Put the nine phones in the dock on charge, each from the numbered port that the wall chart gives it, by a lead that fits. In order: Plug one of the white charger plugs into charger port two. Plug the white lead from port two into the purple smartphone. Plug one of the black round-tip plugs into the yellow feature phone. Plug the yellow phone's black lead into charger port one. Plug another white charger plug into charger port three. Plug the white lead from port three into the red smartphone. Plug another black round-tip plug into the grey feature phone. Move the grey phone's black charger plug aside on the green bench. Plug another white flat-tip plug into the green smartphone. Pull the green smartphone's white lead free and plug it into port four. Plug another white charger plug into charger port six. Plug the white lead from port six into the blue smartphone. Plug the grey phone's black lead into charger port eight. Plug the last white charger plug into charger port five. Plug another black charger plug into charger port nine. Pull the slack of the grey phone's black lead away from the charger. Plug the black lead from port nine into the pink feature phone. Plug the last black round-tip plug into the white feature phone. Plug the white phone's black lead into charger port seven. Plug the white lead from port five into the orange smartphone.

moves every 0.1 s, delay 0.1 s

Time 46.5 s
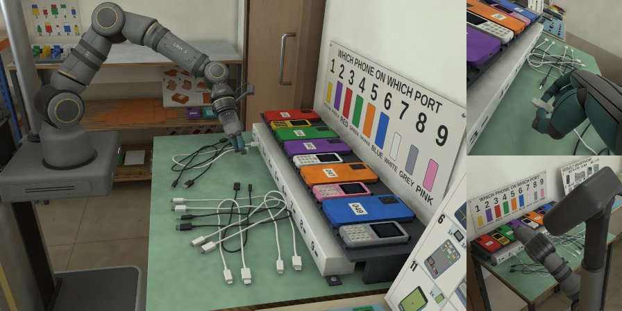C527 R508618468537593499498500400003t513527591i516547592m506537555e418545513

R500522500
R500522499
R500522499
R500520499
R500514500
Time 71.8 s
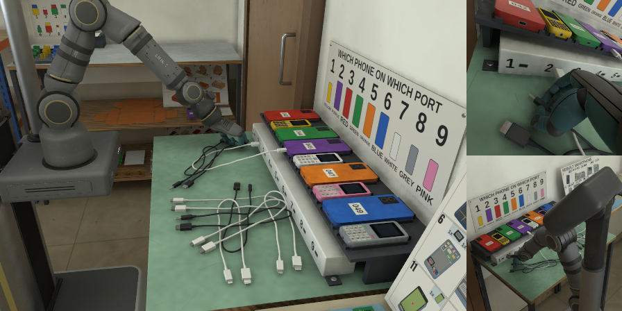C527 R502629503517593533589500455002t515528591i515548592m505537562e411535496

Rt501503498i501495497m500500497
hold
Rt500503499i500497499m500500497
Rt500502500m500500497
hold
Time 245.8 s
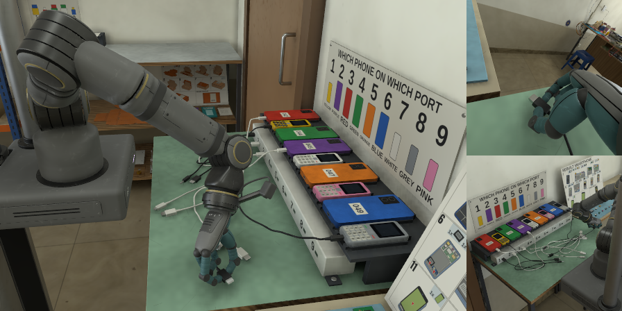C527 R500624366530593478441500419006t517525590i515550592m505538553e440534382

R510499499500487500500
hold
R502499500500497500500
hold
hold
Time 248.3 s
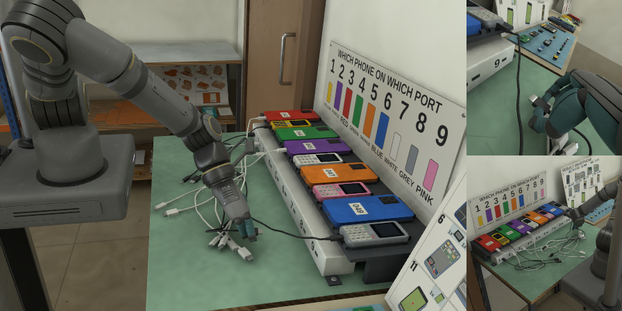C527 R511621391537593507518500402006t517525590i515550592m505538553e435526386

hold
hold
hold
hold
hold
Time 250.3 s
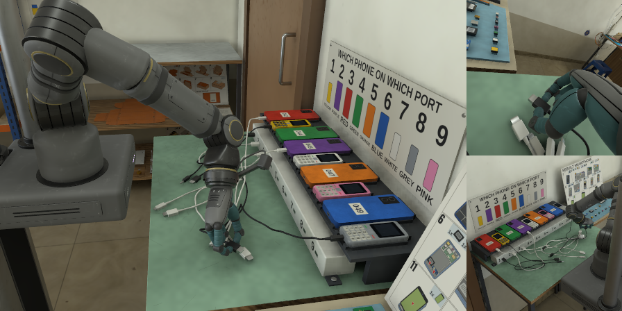C527 R501621379532593480447500415006t516525591i515550592m505538554e442531386

R489500490500525500500
R488500492500525500500
R487501495500525500500
R486502498500525500500
R486503500500525500500e506510496
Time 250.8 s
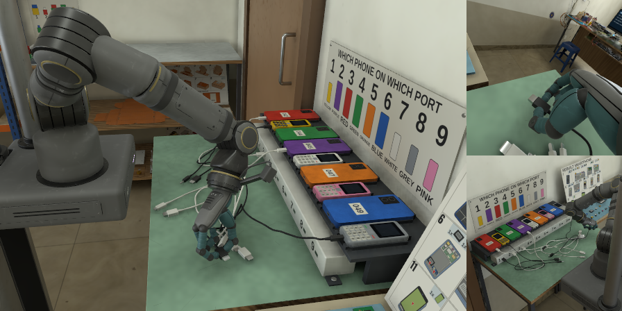C527 R496621376523593471421500439006t516525591i515550592m505538554e445534385

R485503500500525500500m500499501e505511495
R485504501500525501500
R485503501500525501500i500497498m500500501
R485503501500525501500
R485503500500525500500
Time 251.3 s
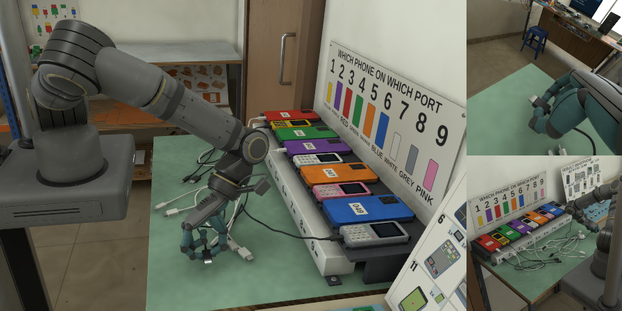C527 R489623376511593464404500471006t516525591i515550592m505537555e446537383

R485503500500525500500
R485503500500525500500
R485503501500525500500
R486503501500525500500e496508492
R486504501500525500500
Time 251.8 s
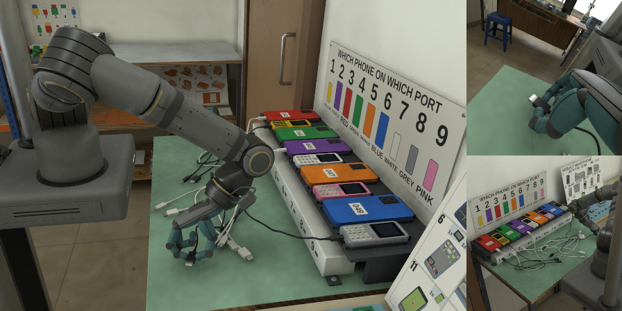C527 R482624376498593463400500506006t516525591i515550592m505537555e445540381

R486507502500525501500
R485511503500524501500
R486513503500521501500
R489513504500517500500
R493509502500511500500
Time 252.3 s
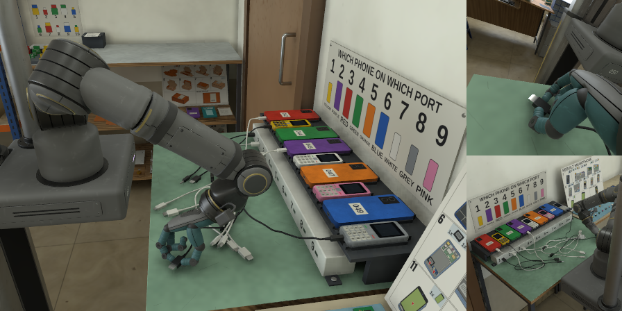C527 R476628377486593465407500537006t516525591i515550592m505537555e444543378

hold
R499502501
hold
hold
hold
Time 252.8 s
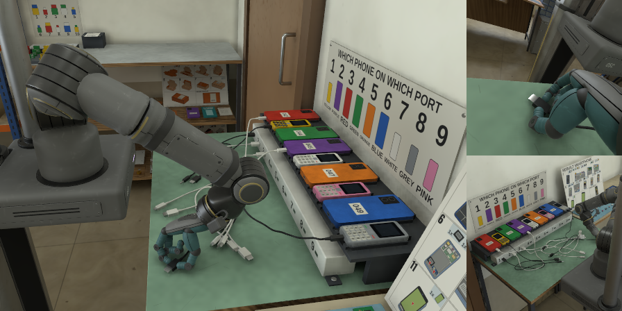C527 R475629377484593466409500541006t516525591i515550592m505537555e444544378

Rt500502499i500498499
Rt500499500i500499500
Ri500501500
Rt500498500i500502500
Rt500498500i500503500
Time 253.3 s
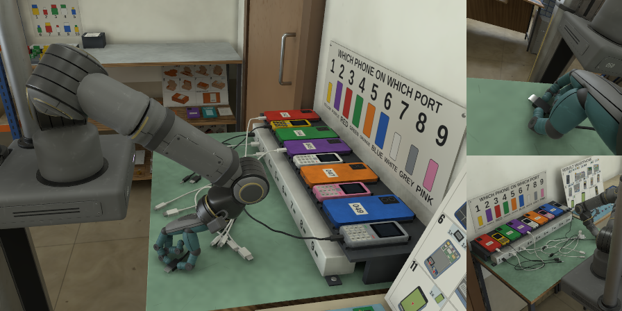C527 R475629377484593466409500541008t516524591i515552592m505537555e444544378

Rt500497500i500503500
Rt499496500i499506500m500499503
Rm500500505
Rt498499500m500500505
Rt499500500m500500504
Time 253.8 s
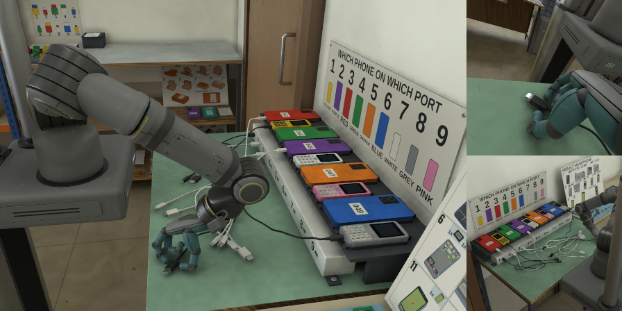C527 R475629377484593466409500541016t515519591i514558592m505537559e444544378

hold
Rm500500502
R501495502m500500501
R502488504
R503480507
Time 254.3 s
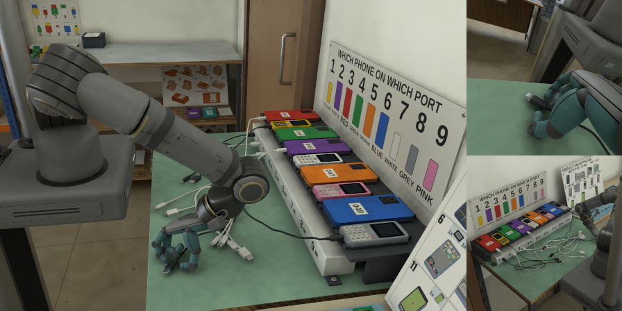C527 R476628378484593466409500541016t514520591i514558592m505537562e443543378

R505474509
R505472510
R505473510e496489505
R504480508
R502488505
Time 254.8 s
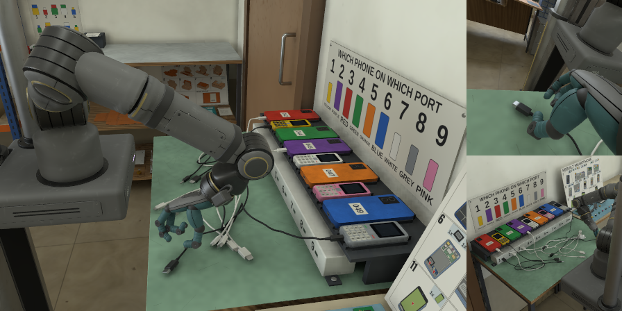C527 R477618382485593466409500541016t514520591i514558592m505537562e442538380

R501495502
hold
hold
hold
R511500511500501500500t500502499i500498499
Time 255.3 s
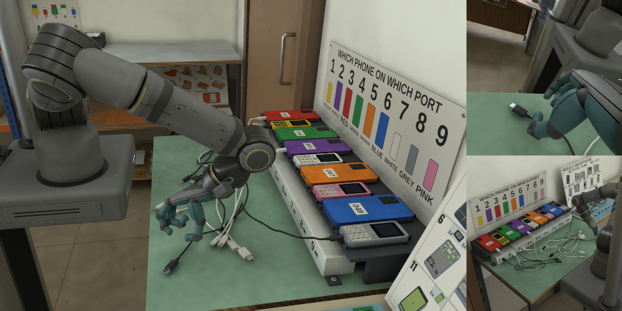C527 R477617382484593466409500541016t514520591i514558592m505537562e442538381

R523500522500502500500t500504499i501496499m500500499
R536500534500503500500t500501500i500499500m500500501
R543501539500504500500t500503499i500497499m500500499
R542501539t500500501i500501500m500500501
R536501534500503499500
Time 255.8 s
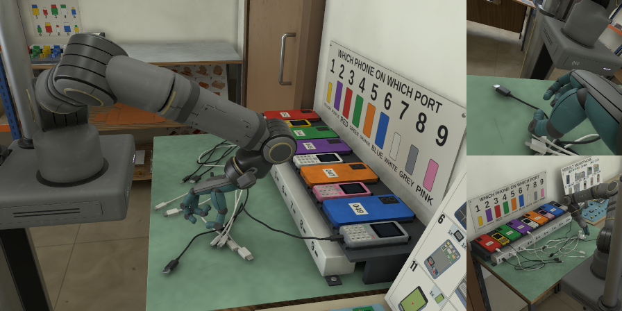C527 R490617394483593466411499545011t514523590i515555591m505537562e454543386

R524500523
hold
hold
R501500501
hold
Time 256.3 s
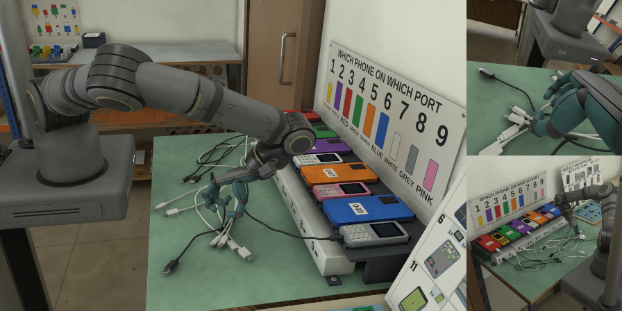C527 R496617400483593467411500546012t514522591i515557591m505537563e459546390

hold
R499500499t499494499i499506500
R497501498t499489500i499511500
R495502496t498485504i498515505
R492503494t499484509i499517511
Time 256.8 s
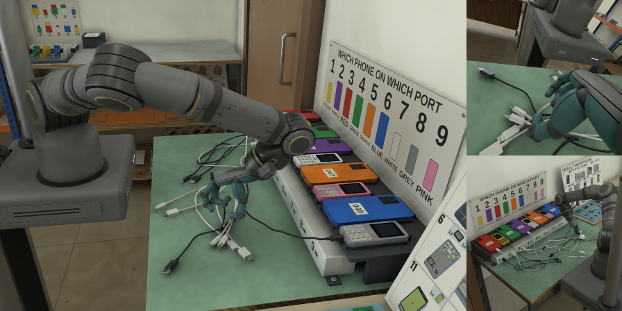C527 R496617400483593467411501546028t513512592i513567593m505537563e458545389

R488503492t500486512i499513512
R486504490i500507507
R484505489t500496504e488498489
R483505489
R483505489
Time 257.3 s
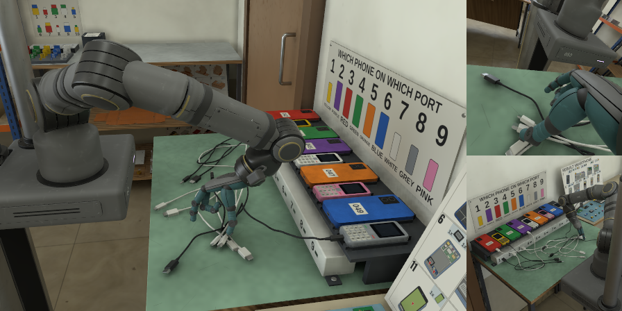C527 R490619396483593467411501546048t513498604i512581605m505537563e454544386

R484505489
R486505490
R488504491500500501500
R491503494
R494503496
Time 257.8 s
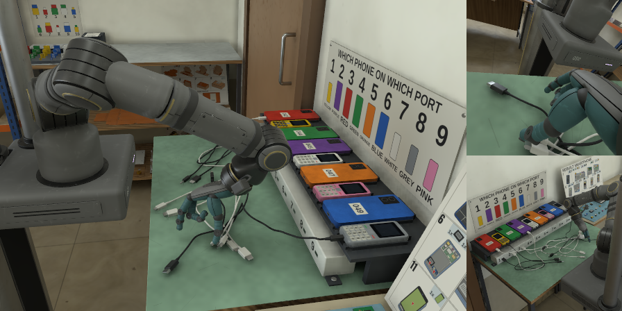C527 R484621392483593467411500546048t513498604i512581605m505537563e450543383

R497508498
R499514501
R502514505
R504511510
R501506512
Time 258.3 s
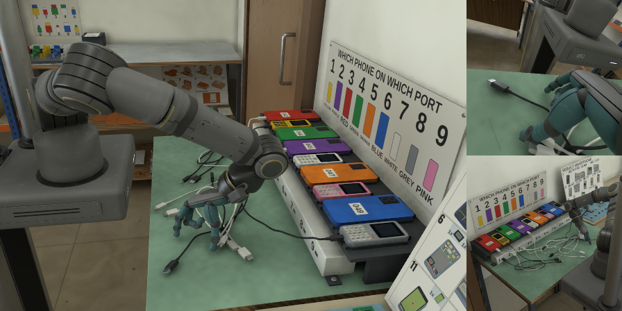C527 R484625393483593467411500546048t513498604i512581605m505537563e451545383

R496502513
R491500513
R489497511t500501498i501498497
R492488506t499505494i500492490
R498480502501502500500t500512487i500489487
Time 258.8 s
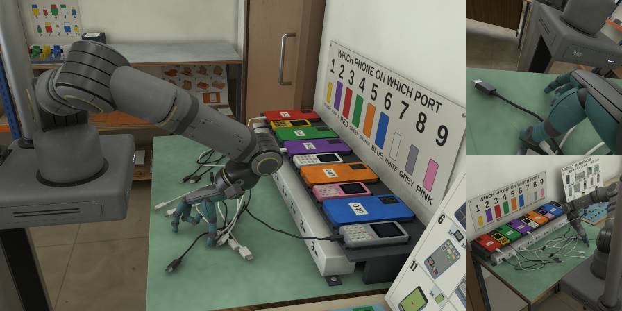C527 R481625397483593466411500546044t513500602i513576601m505537563e450543383

R508480500501507500500t500511488i500490490
R518486500500513500500t500510493i501490496
R526493502500519500500t500509497i501490499e511514501
R530496503500522500500t501511499i500495500
R529498503500521500500t501505500i501495500
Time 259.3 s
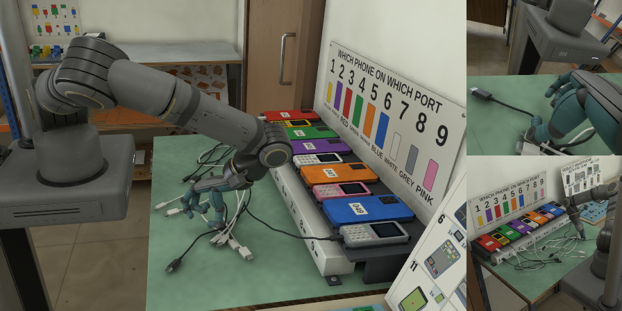C527 R488620398477593471421500561019t513517590i514560592m505537563e452544384

R524499502500518500500t501500500
R516500501500512500500t500498500
Rt500502500
hold
Rt500502499i500496499m500500499
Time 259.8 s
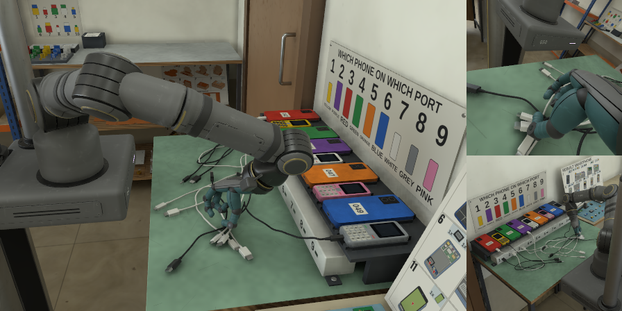C527 R494619398472593475432500574014t514520591i515557592m505537563e455548385

Rt501501500i500499500m500500499
Rt500503499i500497499
Rt500501500i500501500m500500501
Rm500500501
R497502497499497499500
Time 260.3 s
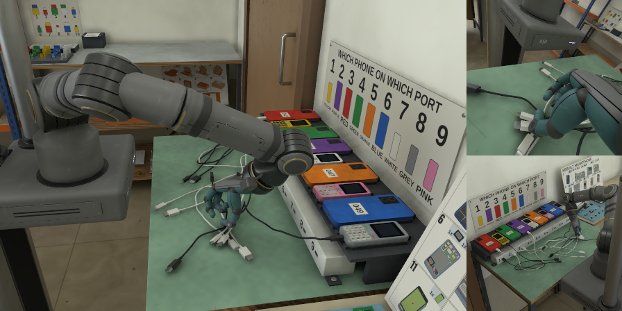C527 R494619398473593475432500574011t514522590i515556591m505537562e455548385

R491508489497493498500
R485514483496489496500
R481518479496486495500
R484519482496488496500
R490520489497492497500
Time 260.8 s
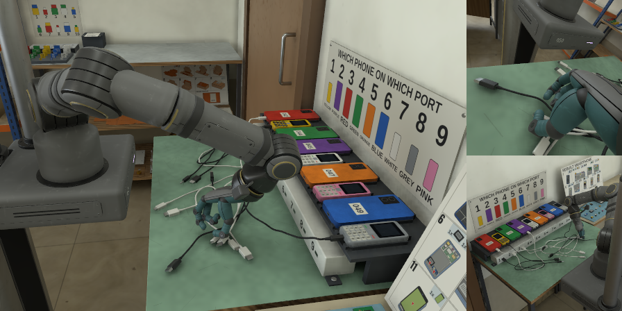C527 R489625392481593467423507564012t514522590i515556591m505537563e451545383

R497517498498498498500
R503511505499504499500
R504505509500509500500
R504502511500514500500
R503501512500518499500i499502501
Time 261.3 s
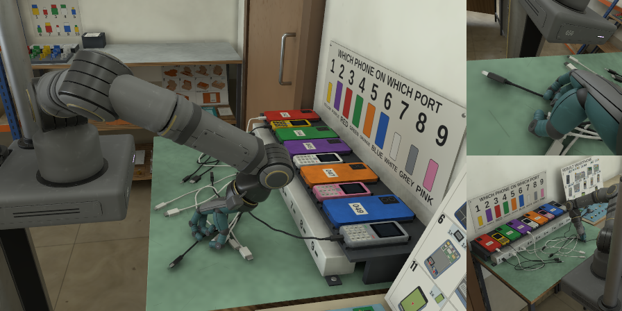C527 R489629393481592467427509567011t514522590i515555590m505537563e452547382

R502501512499522499500
R502501512499524499500i498503502
R502501512499526499500e492501493
R502501511499526499500i498504503e491500493
R502501511499526499500i498505503e489501491
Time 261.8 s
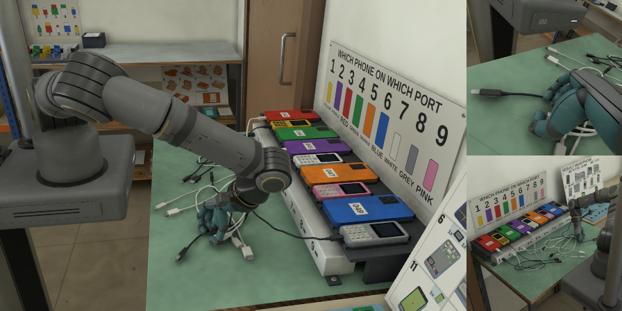C527 R489629398472592473452511587011t514522590i515554590m505537563e450547381

R502501510499524500500i498506503e488504490
R502501509499522500500e488506489
R502501507499516500500i498507503e490505492
R502501505499510500500
Ri498508503
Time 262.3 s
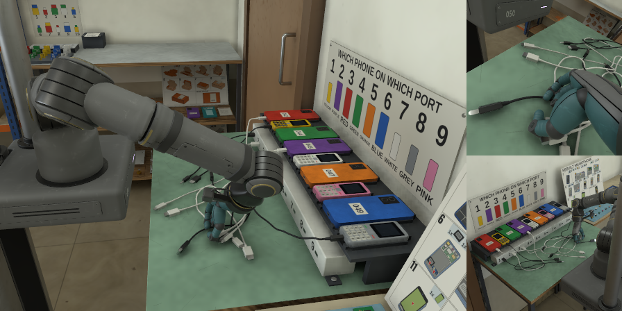C527 R489629401466592480477512596011t514522590i515555591m505537563e445548377

hold
Ri498508503
R501502501
hold
Ri498508503
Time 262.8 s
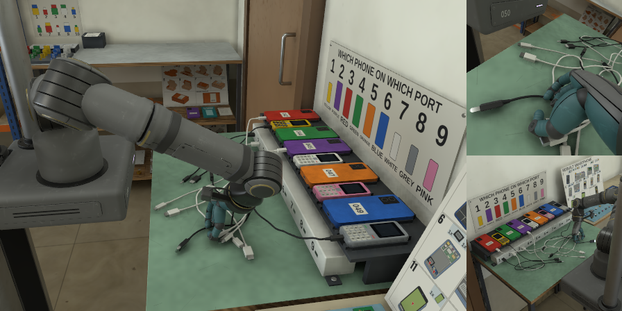C527 R489629401466592481478512597012t514522590i514556591m505537563e445548377

hold
Rt500499500i498510503
R500495501500500500500t500498500i498511503
R499487501500499500500i498511503
R501482502501495500500i498510503
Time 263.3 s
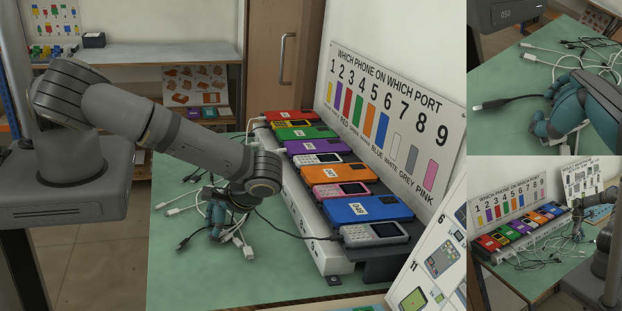C527 R489628401466592481478512597017t514521590i513564593m505537563e445547377

R504482503501490500500i499500500
R508485504502484501500i501494498
R510488505503480501500i501493497
R512490506503477502500i501495498
R513491506503477502500
